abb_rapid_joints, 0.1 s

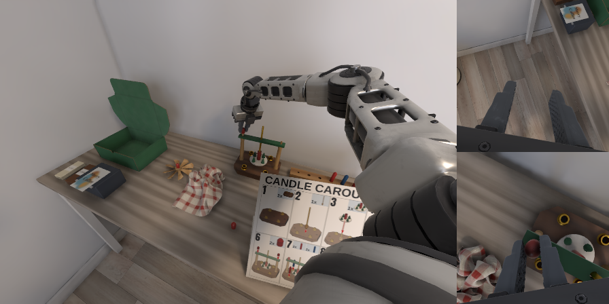R joints 101 54 -116 61 -85 60 27, 588 -476 203, 32 -12 -94, -34 -94 0, 17. L joints 114 74 -73 130 93 -98 -124, 380 279 433, 56 0 -83, 0 -100 0, 40. Torso joints 473. Base. Head -36 37. Camera 110 -51 560, 64 -47 -61, -59 -81 0
T_ROB_R: MoveAbsJ [100.8,54.2,-116.2,61.2,-85.2,60.0,27.2], vmax, fine, tool0;
T_ROB_R: g_MoveTo 17.4;
T_ROB_L: MoveAbsJ [114.1,74.0,-72.6,129.9,92.8,-97.8,-124.4], vmax, fine, tool0;
T_ROB_L: g_MoveTo 39.7;
Set_torso [473.1];
Set_base [0.0,0.0,0.0];
Set_head [-35.9,37.3];

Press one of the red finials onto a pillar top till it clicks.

T_ROB_R: MoveAbsJ [100.1,54.1,-116.2,61.1,-85.3,59.2,27.3], vmax, fine, tool0;
T_ROB_R: g_MoveTo 0.0;
Set_head [-35.8,37.3];
